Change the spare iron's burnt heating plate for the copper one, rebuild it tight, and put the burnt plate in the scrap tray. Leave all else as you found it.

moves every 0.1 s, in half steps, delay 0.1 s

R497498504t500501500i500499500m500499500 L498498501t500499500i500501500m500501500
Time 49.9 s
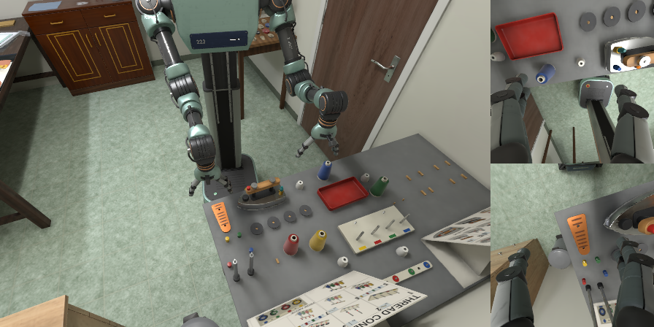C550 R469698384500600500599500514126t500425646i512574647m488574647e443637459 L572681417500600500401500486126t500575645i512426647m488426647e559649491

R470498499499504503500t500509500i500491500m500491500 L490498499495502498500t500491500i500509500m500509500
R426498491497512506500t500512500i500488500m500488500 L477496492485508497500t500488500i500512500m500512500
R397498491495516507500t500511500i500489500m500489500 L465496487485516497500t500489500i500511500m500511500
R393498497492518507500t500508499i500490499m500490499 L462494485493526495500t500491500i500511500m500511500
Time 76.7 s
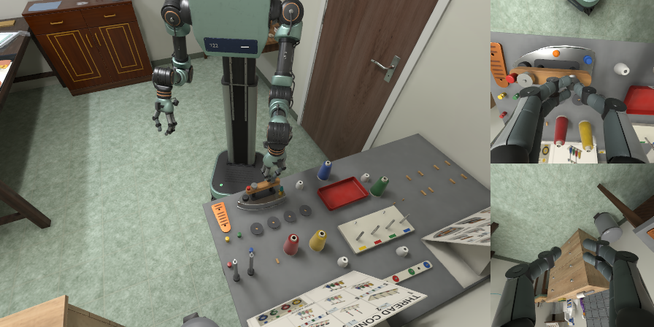C550 R409692462485591462588495453032t500475645i512524647m488524647e419674555 L529701403500600500596500528003t500511645i512491646m488491647e539661480

L501498502500614500500
L501498502500612500500
L501498502500612500500
L501498502499612498500
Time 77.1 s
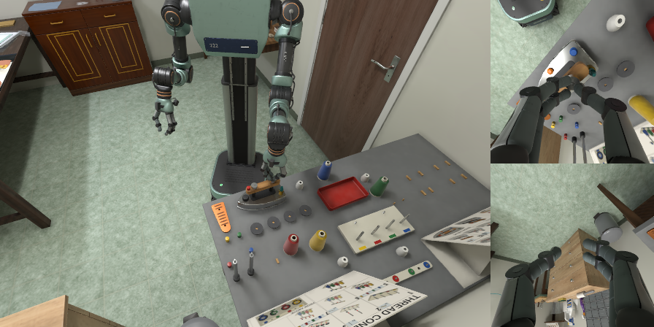C550 R409692462485591462588495453032t500475645i512524647m488524647e419674555 L529701403500600500584500446003t500511645i512491646m488491647e539661480

L501498502499614498500
L500498504500614500500
L499504503500582500500
L501512502
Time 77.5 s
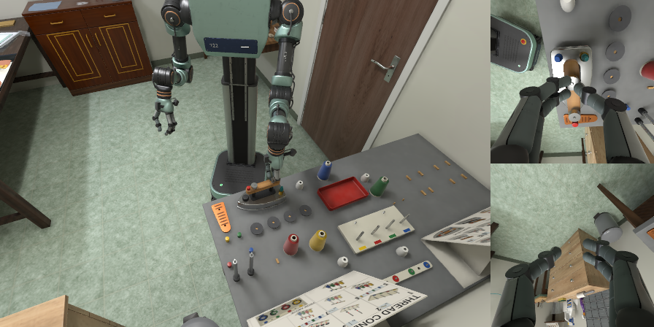C550 R409692462485591462588495453032t500475645i512524647m488524647e419674555 L529701403500600500514500401003t500511645i512491646m488491647e539661480

L501510502500474500500
L501508502500422500500m500499500
L501506502500392500500t500499500
L501506502500384500500i500498501
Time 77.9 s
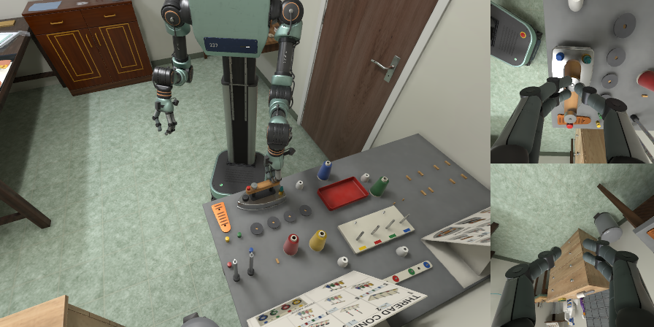C550 R409692463485591462588495453032t500475645i512524647m488524647e419674555 L529702403500600500546500411003t500512646i512492646m488491646e539661480

L501506502500382500500m500499501
L501506502500384500500
L501506502500382500500t500498500i500497502
L501506502500382500500m500499502
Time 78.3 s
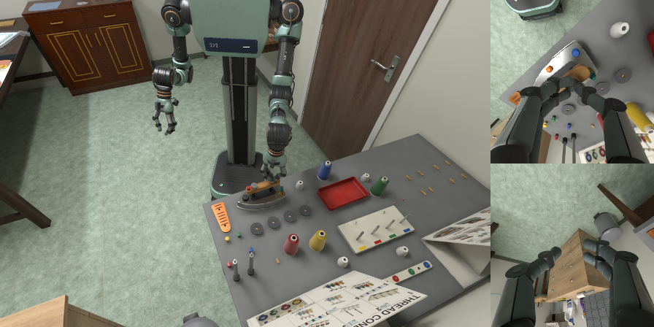C550 R409692462485591462588495453032t500475645i512524647m488524647e419674555 L529702403500600500599500487003t500512646i512492646m488491646e539661480

L501506502500382500500m500498502
L501506502500382500500t500498499i500496502
L501506502500382500500
L501508502500384500500i500495502
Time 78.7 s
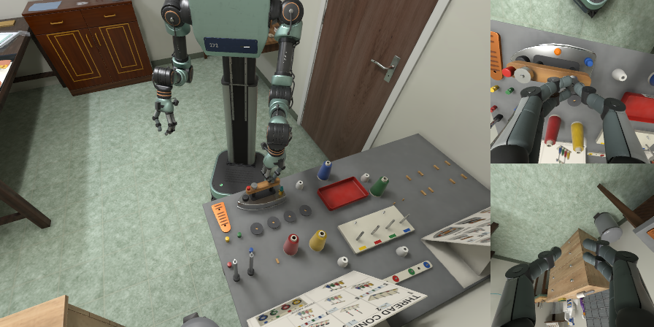C550 R409692462485591462588495453032t500475645i512524647m488524647e419674555 L529701403500600500582500558003t500511646i512492646m488491646e539661480

L501506502499384503500
L501506502499380503500
L501506502500382500500t500497498i500494502m500497502
L499506503502382499500
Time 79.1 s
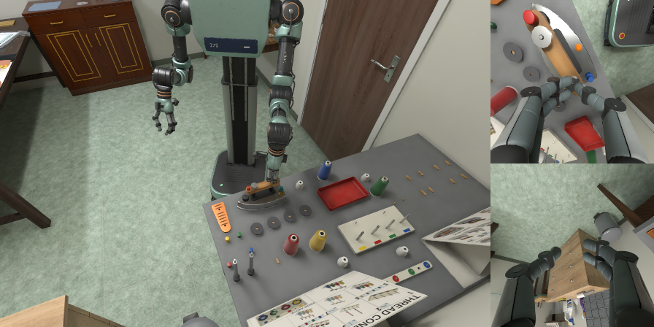C550 R409692462485591462588495453032t500475645i512524647m488524647e419674555 L529701403500600499499501600003t500512646i512492646m488491646e539661480

L498506501501382502500
L500508500501386502500
L501508502501386502500t500499500
L503508505501384502500t500501501i500501499
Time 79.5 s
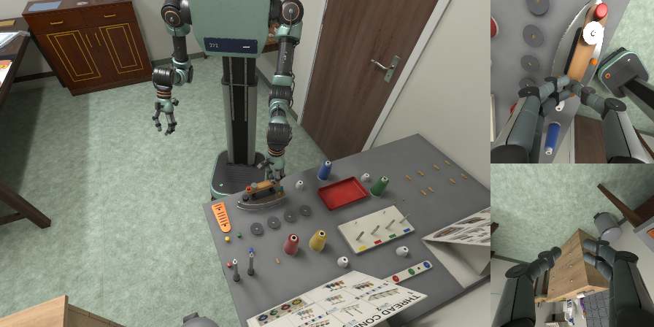C550 R409692462485591462588495453032t500475645i512524647m488524647e419674555 L529701402500600499432500573003t500509644i512487648m488491647e539661480

L501508506501382502500i500503499
L499508507501384502500
L498508505501384502500i500502499
L498508505503382501500m500498501
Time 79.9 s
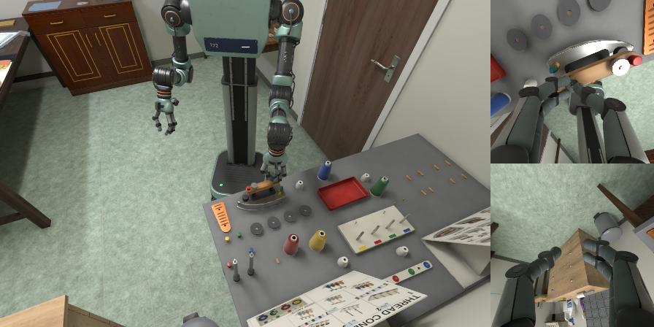C550 R409692462485591462588495453032t500475645i512524647m488524647e419674555 L529701403500600499401500485003t500510645i512489647m488490647e539661480

L498508505501384502500i500501500
L498508505500384500500
L497508504501382502500t500501500m500499501
L497508504501406502500
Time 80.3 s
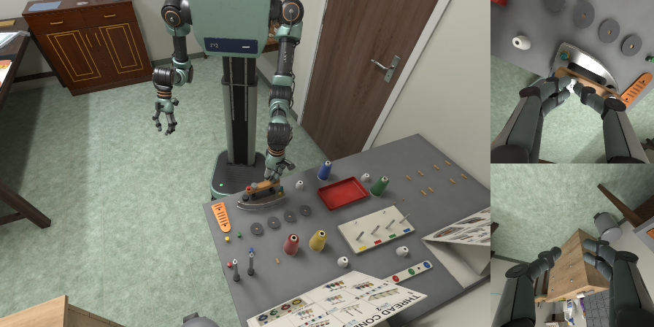C550 R409692462485591462588495453032t500475645i512524647m488524647e419674555 L530701403501600500437500422003t500510645i512490647m488490647e539661480

L497508504500450500500
hold
Lm500499501
hold
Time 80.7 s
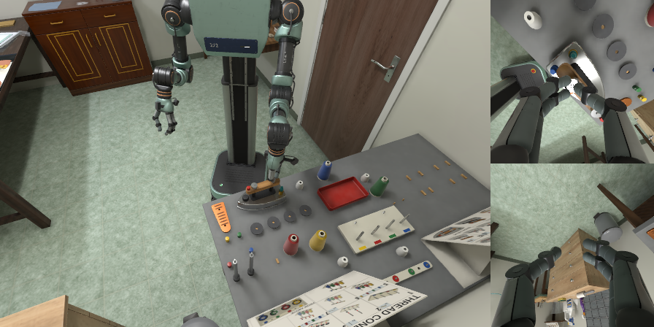C550 R409691462485591462588495453032t500475645i512524647m488524647e419674555 L530701403501600500465500406004t500511645i512490647m488490647e539661480

L497504502m500500501
L497498502
L497492502499520503500
L499494503498564501500
L502496503500598500500m500501499
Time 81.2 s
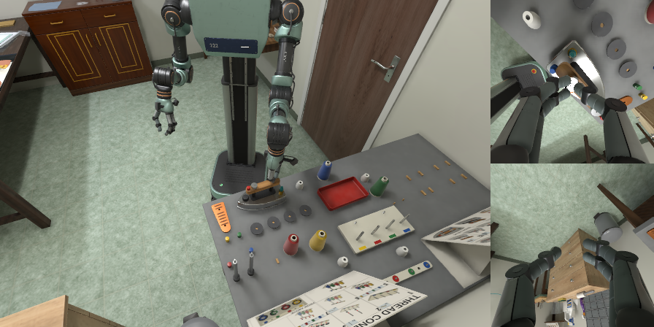C550 R409692462485591463588495453032t500475645i512524647m488524647e419674555 L529701403500600500459500409004t500511645i512490647m488490648e539661480

L500496504500612500500
L501496502500614500500
L501500502500616500500
L500498500500614500500
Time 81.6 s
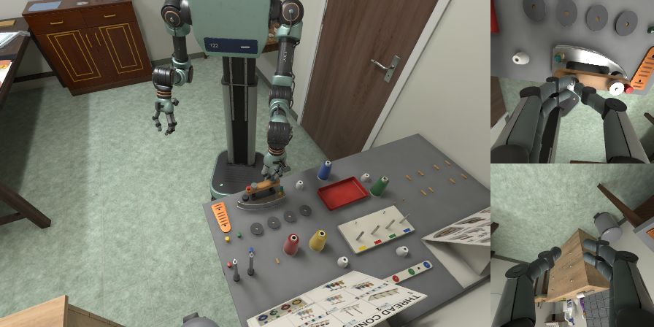C550 R409691462485591462588495453032t500475645i512524647m488524647e419674555 L529700403500600500407500464003t500511645i512490647m488491647e539661480

L501498502500614500500
L499498503500614500500
L499498503500614500500
L501498502500614500500
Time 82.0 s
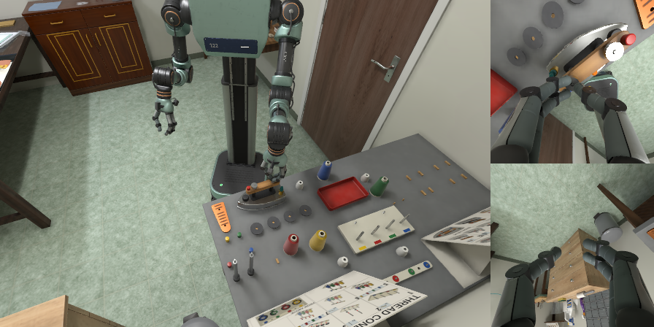C550 R409692462485591462588495453032t500475645i512524647m488524647e419674555 L529700403500600500411500546003t500511645i512490647m488491647e539661480

L501498502498616501500
L501500502498614501500
L501500502500616500500
L501498502500614500500
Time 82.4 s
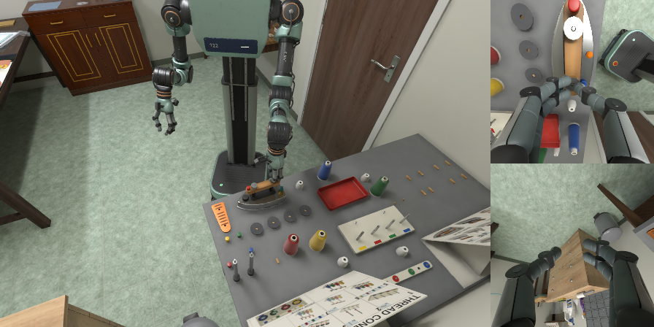C550 R409692462485591462588495453032t500475645i512524647m488524647e419674555 L529700403500600500477500597003t500511645i512490647m488491647e539661480

L501496502500614500500
L502498503499614498500
L501498502499616498500
L499498503500616500500
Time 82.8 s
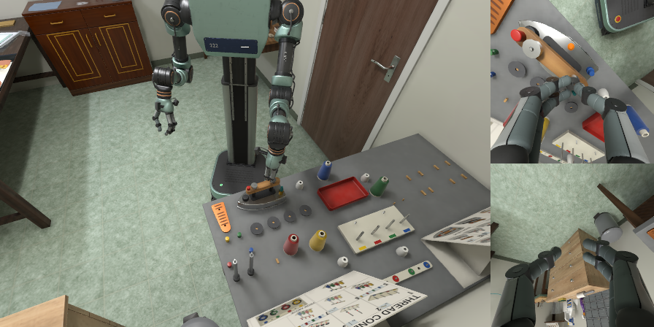C550 R409692462485591462588495453032t500475645i512524647m488524647e419674555 L529700403500600500567500575003t500511645i512490647m488491647e539661480

L499498503500612500500
L501498502500614500500
L501498502500614500500
L501498502500614500500
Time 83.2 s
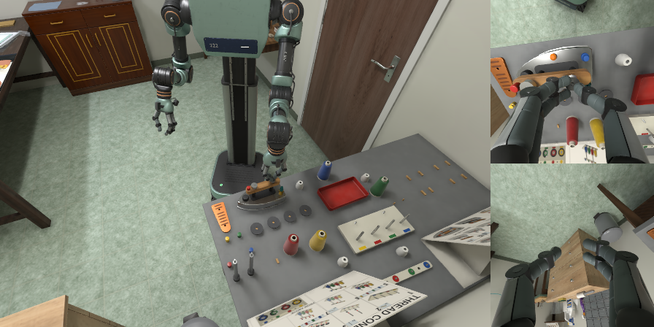C550 R409692462485591462588495453032t500475645i512524647m488524647e419674555 L529700403500600500600500499003t500511645i512490647m488491647e539661480

L501498502500614500500
L501498502499612498500
L501498502499614498500
L499498503500614500500
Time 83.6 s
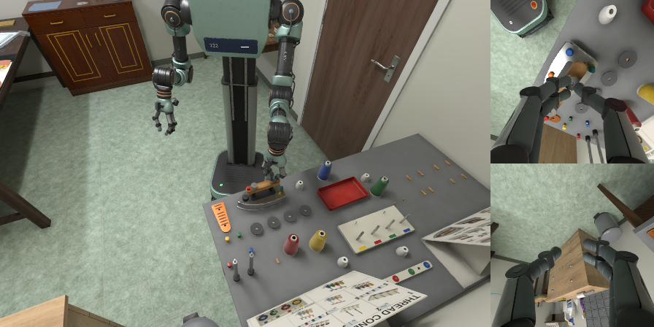C550 R409692462485591462588495453032t500475645i512524647m488524647e419674555 L529700403500600500565500424003t500511645i512490647m488491647e539661480

L499500503500604500500
L501506502500562500500
L501512502500510500500
L501508502500452500500
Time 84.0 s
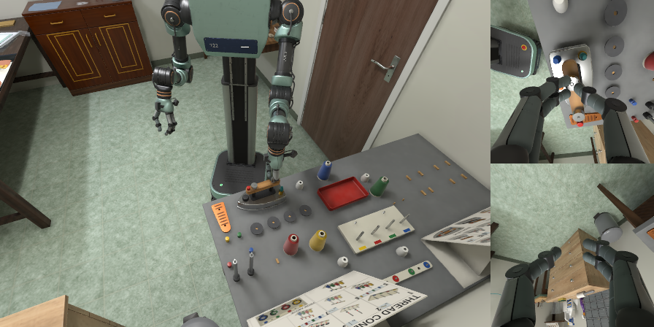C550 R409692462485591462588495453032t500475645i512524647m488524647e419674555 L529701403500600500512500401003t500511645i512490647m488491647e539661480

L501508502500406500500
L501506502500386500500t500499500
L501506502500384500500
L501506502500382500500
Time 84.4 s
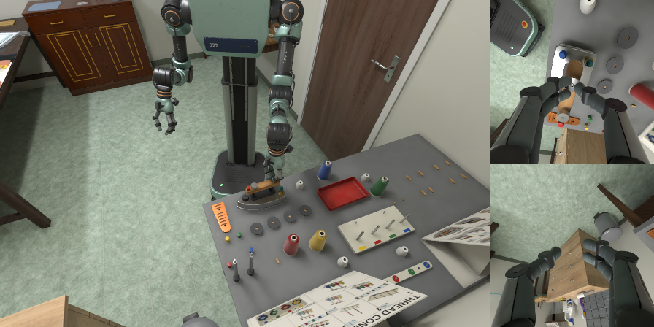C550 R409692462485591462588495453032t500475645i512524647m488524647e419674555 L529701403500600500562500422003t500511645i512491646m488491646e539661480

L501506502500382500500
L500506500500382500500
L500506500498382501500t500498500i500498501
L501506502498382501500m500499501
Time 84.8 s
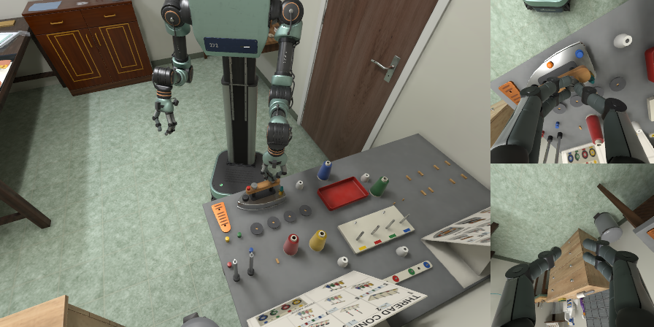C550 R409692462485591462588495453032t500475645i512524647m488524647e419674555 L529701403500600500600500496003t500512646i512492646m488491646e539661480

L501506502500382500500
L501506502501384502500i500497501
L501506502501382502500t500497499
L501506502500380500500
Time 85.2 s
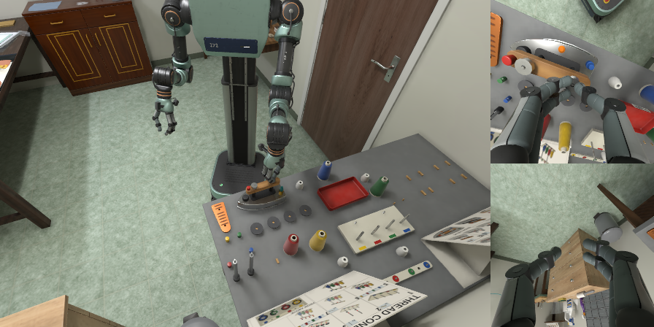C550 R409692462485591462588495453032t500475645i512524647m488524647e419674555 L529701403500600500569500572003t500512646i512492646m488491646e539661480

L501506502500384500500i500496501
L501506502500384500500t500497498
L501506502501384502500
L501506502501386502500t500496498i500497502
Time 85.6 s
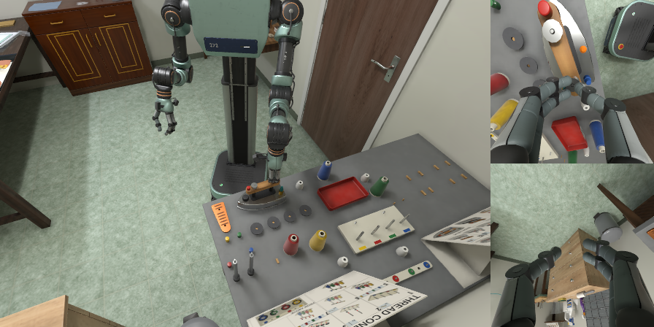C550 R409692462485591462588495453032t500475645i512524647m488524647e419674555 L529701403500600500489500599004t500512646i512491646m488491646e539661480

L501506502500384500500i500497502m500498502
L501506502500384500500
L501506502500380500500
L501506502501384502500
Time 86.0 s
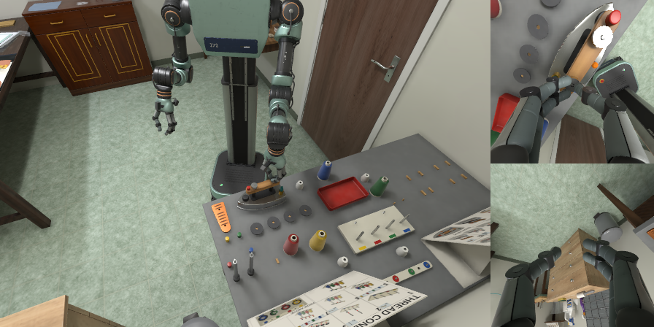C550 R409692462485591462588495453032t500475645i512524647m488524647e419674555 L529701403500600499413501549004t500511646i512490647m488490647e539661480

L501506502501384502500t500496498
L502508503501382502500t500499500
L500508504500382500500t500502501
L498508505500384500500
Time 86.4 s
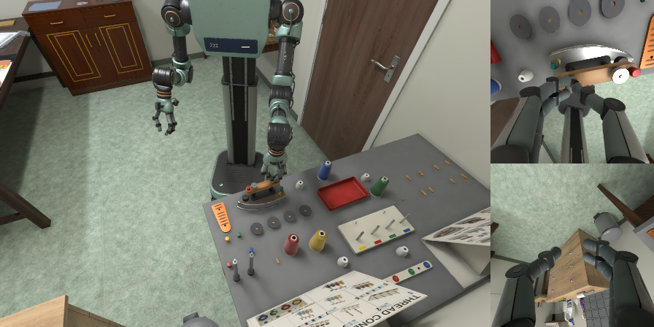C550 R409692462485591462588495453032t500475645i512524647m488524647e419674555 L529701403500600500403500477001t500508644i512490647m488490647e539661480

L497508504501384502500
L499508503501388502500m500500501
L499508503500424500500t500501500i500499500m500500501
L497508504500466500500m500501500
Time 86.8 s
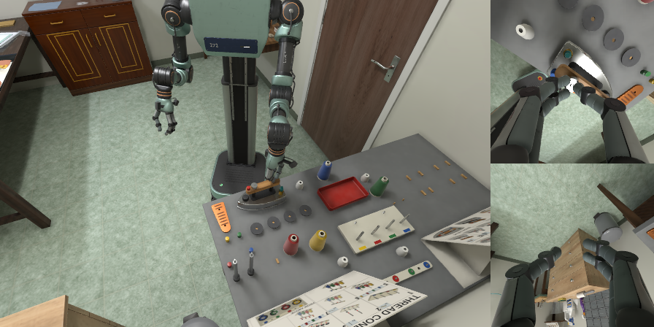C550 R409691462485591462588495453032t500475645i512524647m488524647e419674555 L530701403500600500453500412003t500510645i512489647m488490647e539660480

hold
hold
L499500503i500501500
L499494503498506501500
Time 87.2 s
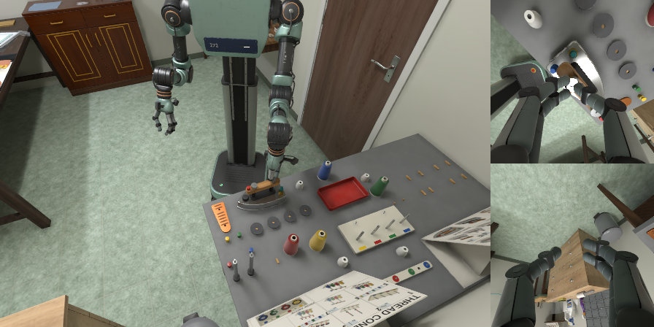C550 R409692462485591462588495453032t500475645i512524647m488524647e419674555 L529701403500600500466500406004t500511645i512489647m488490647e539661480

L498492501498546501500
L499494503500590500500m500500499
L499496503500610500500
L501496502500614500500
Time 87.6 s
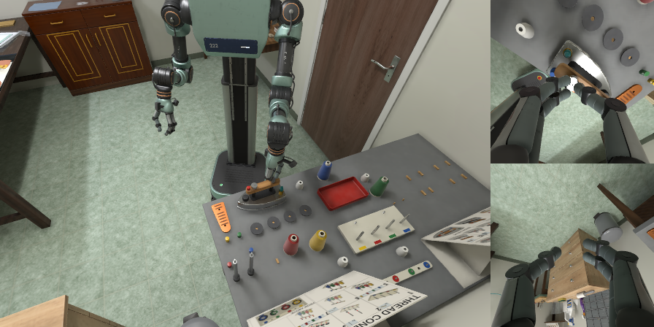C550 R409692462485591463588495453032t500475645i512524647m488524647e419674555 L529700403500600500437500423003t500511645i512490647m488491647e539661480

L501498502500616500500i500501500
L501498502500614500500
L501500502500616500500
L501498502500614500500
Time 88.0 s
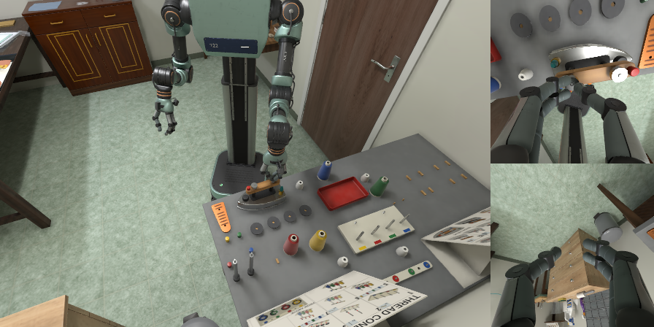C550 R409692462485591462588495453032t500475645i512524647m488524647e419674555 L529700403500600500400500497003t500511645i512490647m488491646e539661480

L501498502500614500500
L501498502498614501500
L499498503498614501500
L502498503500614500500
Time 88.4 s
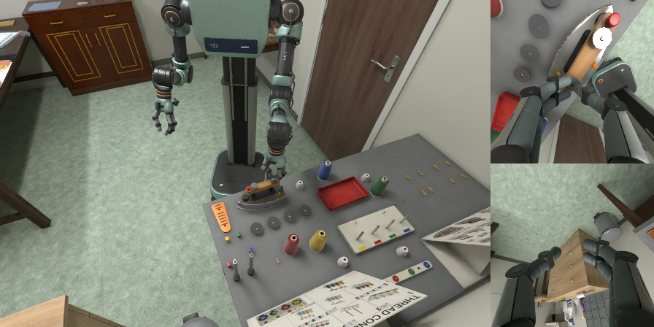C550 R409692462485591462588495453032t500475645i512524647m488524647e419674555 L529700403500600500432500573003t500511645i512491647m488491646e539661480

L501498502500614500500
L501498502500614500500
L501498502499616498500
L501498502499616498500
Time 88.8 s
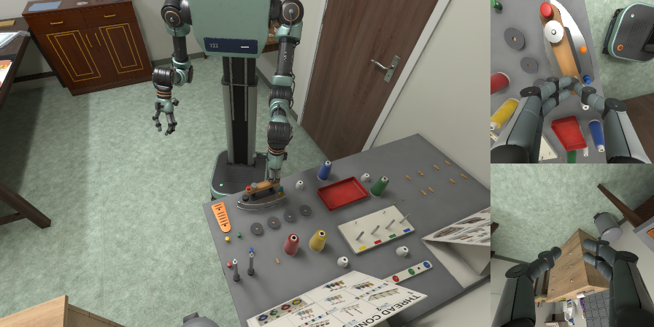C550 R409692462485591462588495453032t500475645i512524647m488524647e419674555 L529700403500600500521500598003t500511645i512491647m488491646e539661480

L499498503500614500500
L499498503500612500500
L501498502500614500500
L501498502500616500500
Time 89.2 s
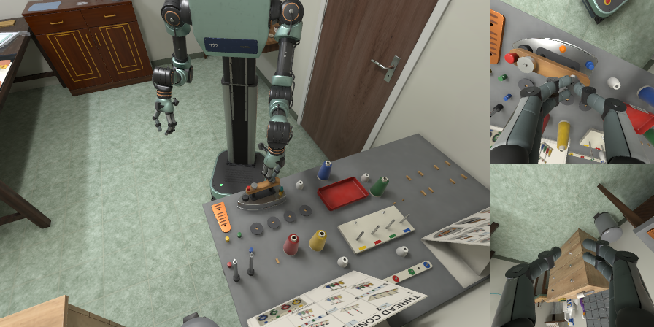C550 R409692462485591462588495453032t500475645i512524647m488524647e419674555 L529700403500600500582500558003t500511645i512491647m488491646e539661480

L501498502500614500500
L501498502500614500500
L501498502500612500500
L501498502499614498500
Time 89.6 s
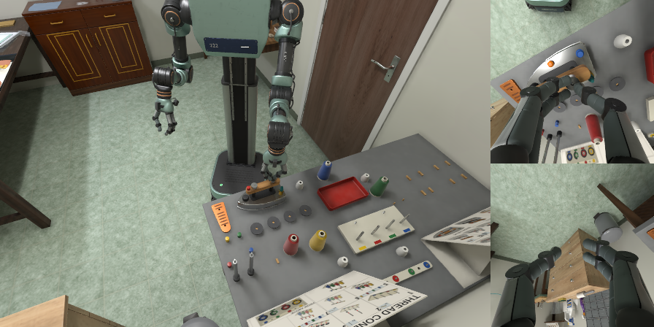C550 R409692462485591462588495453032t500475645i512524647m488524647e419674555 L529700403500600500597500476003t500511645i512491647m488491646e539661480

L501498502499614498500
L499498503500616500500
L499498503500612500500
L501504502500580500500
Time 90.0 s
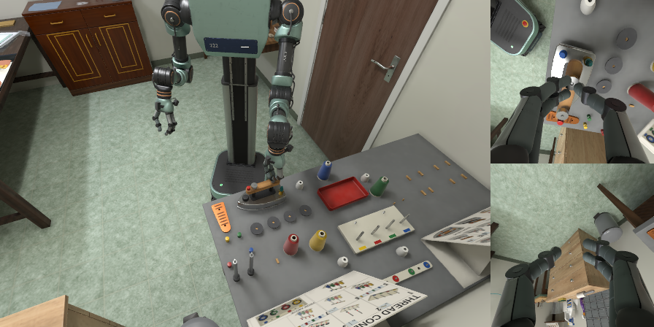C550 R409692462485591462588495453032t500475645i512524647m488524647e419674555 L529700403500600500545500411003t500511645i512491647m488491646e539661480

L501512502
L501510502500474500500
L501506502500420500500
L501506502500394500500
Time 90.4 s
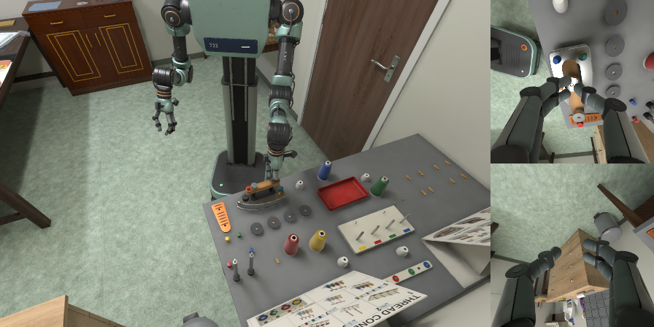C550 R409691462485591462588495453032t500475645i512524647m488524647e419674555 L529701403500600500527500404003t500511645i512492646m488491646e539661480

L499506503500384500500i500498501m500500501
L498504501500384500500i500497501
L500504500500384500500t500499500
L500506500498384501500
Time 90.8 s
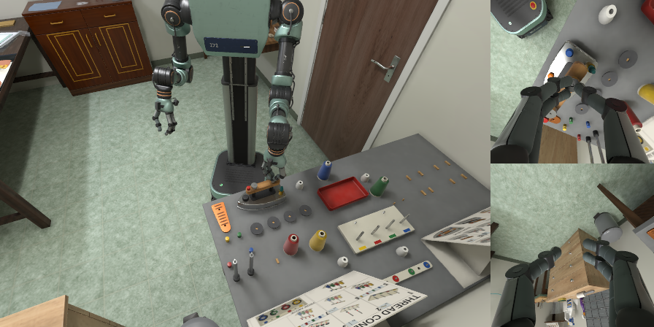C550 R409692462485591462588495453032t500475645i512524647m488524647e419674555 L529701403500600500585500448003t500511645i512492646m488491646e539661480

L501506502498382501500i500496501
L501504502500380500500
L501504502501384502500t500498500
L501504502501386502500i500496502
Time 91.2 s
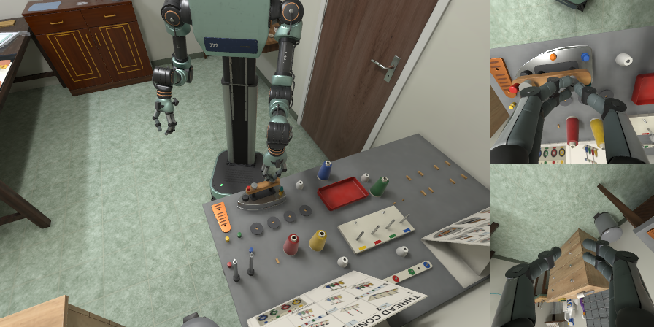C550 R409692462485591462588495453032t500475645i512524647m488524647e419674555 L529701403500600500592500539003t500512646i512491646m488492646e539661480

L501504502500382500500m500498502
L501504502500384500500
L501506502500384500500t500498499
L501506502501384502500t500497498m500497501
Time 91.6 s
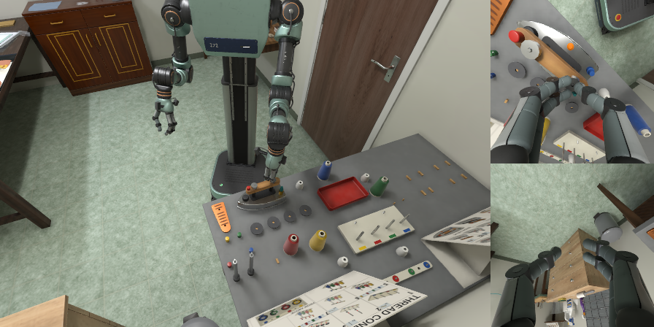C550 R409692462485591462588495453032t500475645i512524647m488524647e419674555 L529701403500600499530501595003t500512646i512491646m488492647e539661480

L501506502501384502500
L501506502501382502500
L499506503500384500500
L501506502500382500500m500497501
